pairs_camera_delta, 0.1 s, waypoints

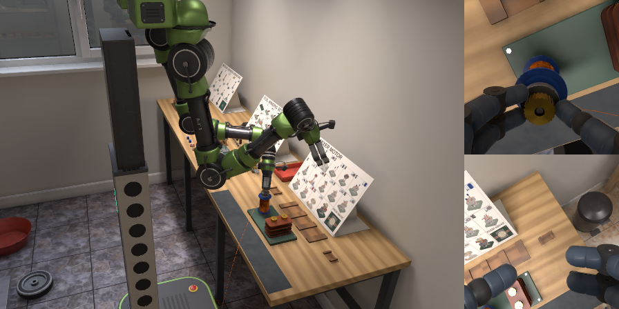R 310 13 1325, 47 77 43, -8 52 -85, 38, tips 0 -28 129, 12 27 131, -12 27 131. L 149 153 1717, -3 88 47, -13 47 -87, 23, tips 0 20 145, 12 -20 146, -12 -20 146. Base. Camera 1074, 3 -88 -47

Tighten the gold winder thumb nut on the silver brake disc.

R: position x=+0 y=+0 z=+0 rotation rx=-0.1 ry=-0.5 rz=-0.1 grip=+1 thumb thumb_x=+0 thumb_y=+0 thumb_z=+0 index index_x=+0 index_y=+0 index_z=+0 middle middle_x=+0 middle_y=+0 middle_z=+0 | L: position x=+0 y=+0 z=-1 rotation rx=+0.8 ry=-30.9 rz=-16.5 grip=+1 thumb thumb_x=+0 thumb_y=+0 thumb_z=+0 index index_x=+0 index_y=+0 index_z=+0 middle middle_x=+0 middle_y=+1 middle_z=+0 | base forward=+0 left=+0 turn_left=+0.0
